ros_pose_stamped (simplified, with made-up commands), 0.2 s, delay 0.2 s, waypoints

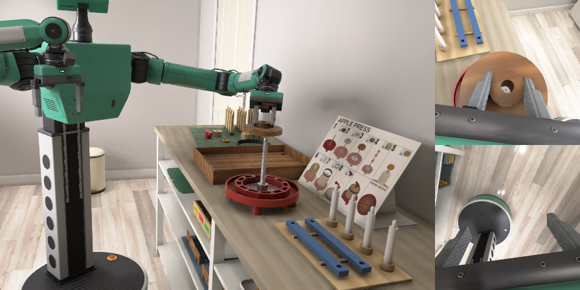R 463 -328 321, 0 0 -100, 0 -100 0, 110. L 771 221 267, 38 -63 -67, -85 -53 2, 44. Base. Camera 1496 -882 530, -62 74 -26, 76 65 5
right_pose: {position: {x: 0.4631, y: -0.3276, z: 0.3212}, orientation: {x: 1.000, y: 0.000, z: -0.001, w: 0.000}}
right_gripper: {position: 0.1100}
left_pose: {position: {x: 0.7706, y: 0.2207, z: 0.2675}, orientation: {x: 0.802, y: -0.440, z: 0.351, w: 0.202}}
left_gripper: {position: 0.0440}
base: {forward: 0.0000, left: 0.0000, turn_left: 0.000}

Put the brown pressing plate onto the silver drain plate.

right_pose: {position: {x: 0.4635, y: -0.3277, z: 0.3211}, orientation: {x: 1.000, y: 0.000, z: 0.000, w: 0.000}}
left_pose: {position: {x: 0.7939, y: 0.2012, z: 0.2525}, orientation: {x: 0.801, y: -0.443, z: 0.352, w: 0.195}}
left_gripper: {position: 0.0341}
base: {forward: 0.0005, left: -0.0001, turn_left: -0.001}
